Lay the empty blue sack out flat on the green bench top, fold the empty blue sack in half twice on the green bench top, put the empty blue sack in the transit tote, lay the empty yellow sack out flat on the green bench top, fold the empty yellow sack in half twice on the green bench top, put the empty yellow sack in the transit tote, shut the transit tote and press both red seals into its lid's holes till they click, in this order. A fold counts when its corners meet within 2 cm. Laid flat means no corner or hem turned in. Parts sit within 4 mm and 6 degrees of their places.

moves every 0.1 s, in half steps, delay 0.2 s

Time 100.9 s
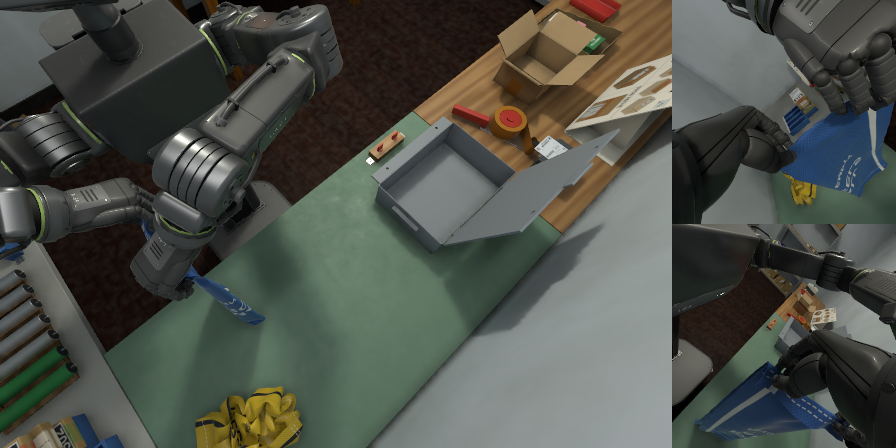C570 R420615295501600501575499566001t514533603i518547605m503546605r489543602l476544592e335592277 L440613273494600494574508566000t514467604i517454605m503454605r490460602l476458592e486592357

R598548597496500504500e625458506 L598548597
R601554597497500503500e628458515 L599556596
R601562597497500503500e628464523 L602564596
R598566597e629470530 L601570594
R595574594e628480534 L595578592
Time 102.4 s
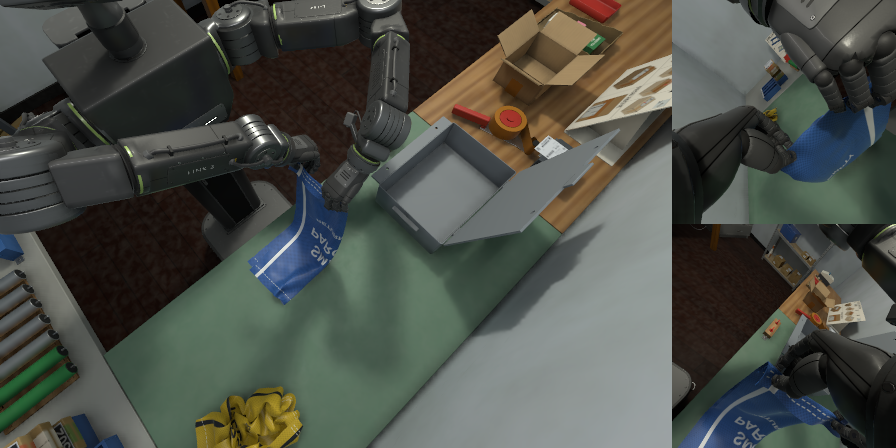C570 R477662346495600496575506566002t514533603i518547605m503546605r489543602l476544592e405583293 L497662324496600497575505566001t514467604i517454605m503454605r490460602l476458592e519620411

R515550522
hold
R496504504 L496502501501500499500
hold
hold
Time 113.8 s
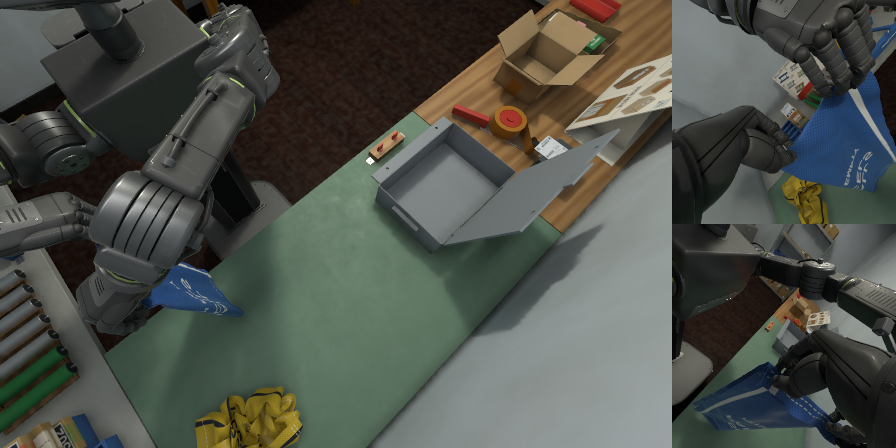C570 R410606286503600504575495566001t514533603i518547605m503546605r489544603l476544592e326588285 L430609264494600496587507549000t514467604i517454605m503454605r490460602l476458592e461591344

hold
hold
hold
hold
hold
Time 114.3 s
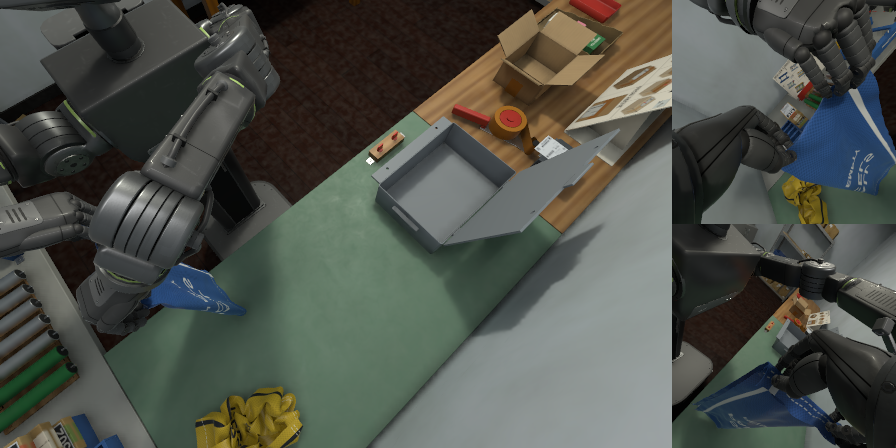C570 R410606286503600504575495566001t514533603i518547605m503546605r489544603l476544592e326588285 L430609264494600496587507549000t514467604i517454605m503454605r490460602l476458592e461591344

hold
hold
hold
hold
hold
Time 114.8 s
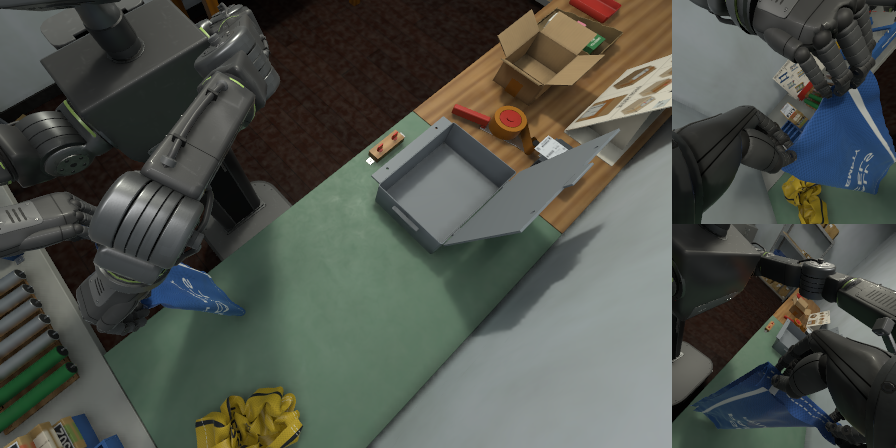C570 R410606286503600504575495566001t514533603i518547605m503546605r489544603l476544592e326588285 L430609264494600496587507549000t514467604i517454605m503454605r490460602l476458592e461591344

R526520531497500500500e514504488 L529518531
R556538557494500503500e534502477 L558534556499500501500e623502552
R584550583493500504500e559496468 L586540583497498503500
R601546594494500506500e580490466 L602534596497498506500
R605542599494500506500e593488467 L605528601497496506500
R599540599494500506500e606486471 L601528600499496504500
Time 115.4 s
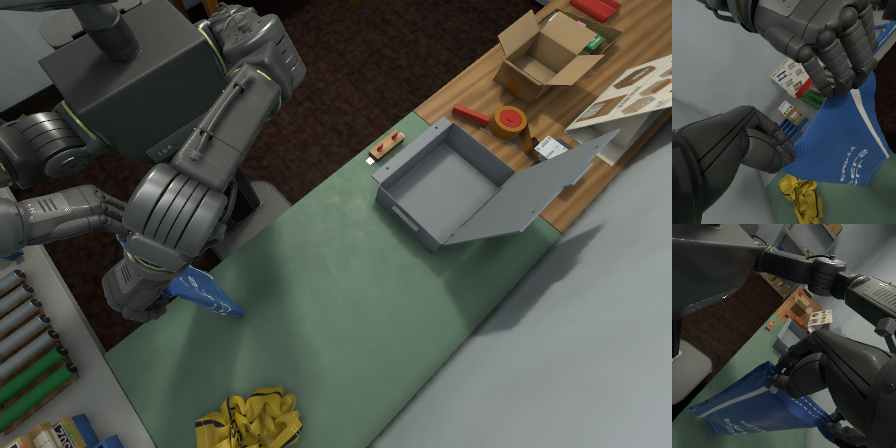C570 R416611292502600501575498566001t514532603i518547605m503546605r489544603l476544592e330588283 L436613269494600496587507549000t514467604i517454605m503454605r490460602l476458592e475591350

R597544599496500504500e613476484 L597532599500494503500
R597546599496500504500e617466499 L597538596501492501500
R598552597497500503500e620458513 L598546597501490501500
R599558596496500501500e622460523 L598554594500488500500
R596564593497500500500e622466529 L596564593501488499500
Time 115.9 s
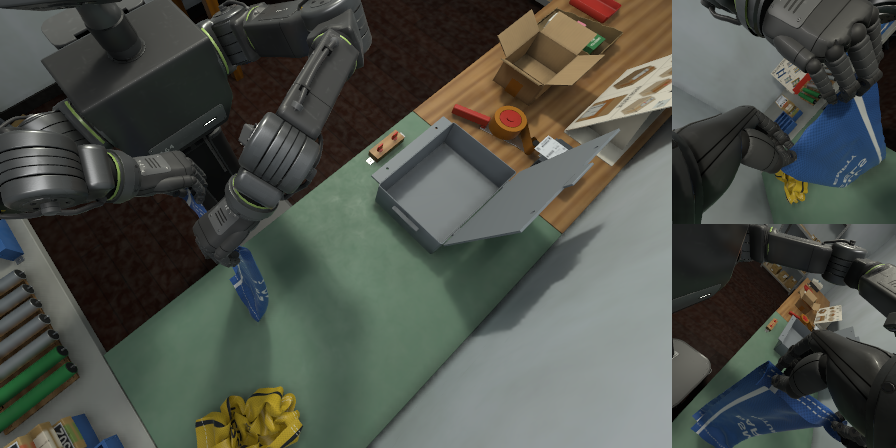C570 R436619310497600497575504566001t514532604i518547605m503546605r489544603l476544592e351583278 L457619287492599494585510552000t514467604i517454605m503454605r490460602l476458592e499593371

R592570589497500500500e624476533 L591570590501488499500
R588574585e621486536 L586576586504490499500
R583580581e621494539 L582582582503492497500
R581588578e618502542 L579590579503492497500
R576594574e618518536 L575594575503492497500
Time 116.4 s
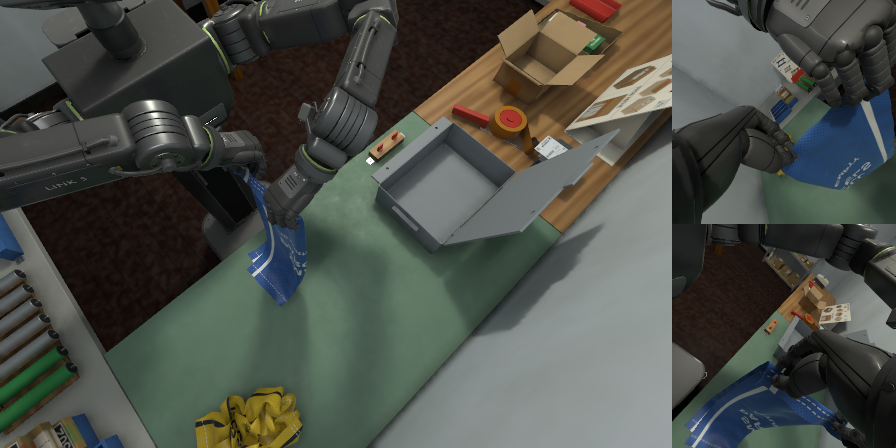C570 R454630325494600495575508566001t514532604i518547605m503546605r489544603l476544592e375576284 L474630303492599493580510559000t514467604i517454605m503454605r490460602l476458592e511600391

R572602569503500497500e614532532 L569602569504492496500
R566608564 L565606562504492496500
R562614560503500494500 L560612558506492494500
R556616557504500493500t500508497 L558614556506494494500
R552620553507500490500e593560534 L552618553508496491500
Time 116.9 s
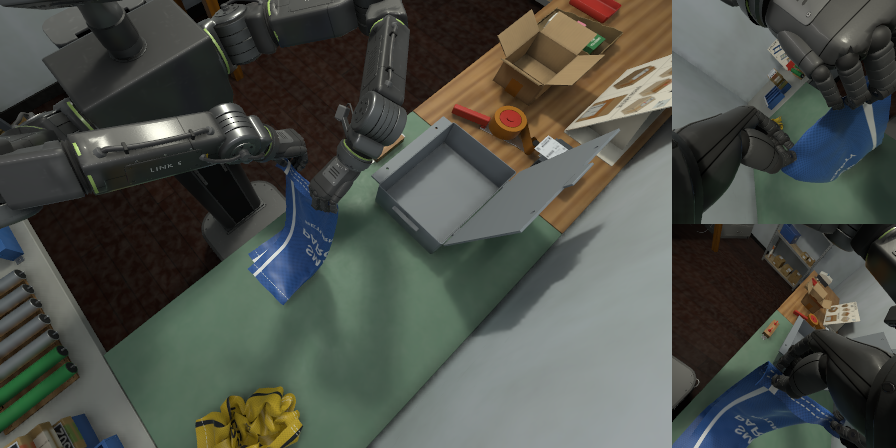C570 R472650341494600495575508566002t514532604i518547605m503546605r489543602l476544592e398579291 L492650319494600495577508564000t514467604i517454605m503454605r490460602l476458592e517610408

R546616547508500489500e584574523 L545614546508498491500
R532588533 L530586532
L514548517506500494500
hold
hold
